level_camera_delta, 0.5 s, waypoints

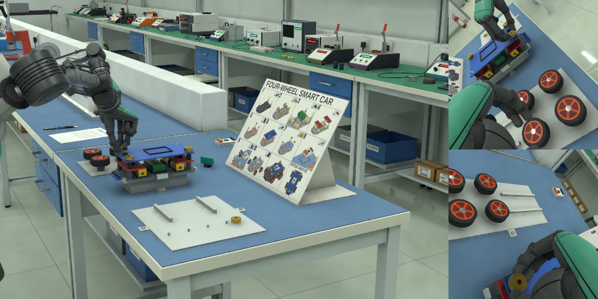R -302 466 1717, 0 100 -1, 40 1 91, 16, tips 14 31 124, 24 63 125, 6 62 125, -10 42 56, -22 42 51. L -394 446 1999, 0 100 0, -45 0 89, 31, tips 15 -23 124, 24 -70 125, 6 -70 125, -10 -40 66, -22 -39 60. Base. Camera 583, 0 27 96, 100 1 0

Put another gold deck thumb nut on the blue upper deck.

R500502500500621500485t503515496i498490497m500495498r500500500l500500500 L501501500500501499499t500500500i500500500m500500500r500500499l500500499 B500500500
